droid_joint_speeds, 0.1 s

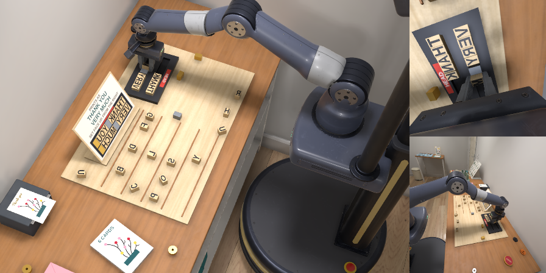R joints 1 76 33 0 69 -94, 720 -7 36, 2 0 -100, 100 5 2, 24. Torso joints 530. Base. Camera 114 1169 1617, 17 -52 -84, -93 -36 4

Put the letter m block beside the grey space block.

[-0.01, 0.02, -0.01, 0.00, -0.01, 0.01, 0.86, 0.001, 0.000, 0.000, 0.00]
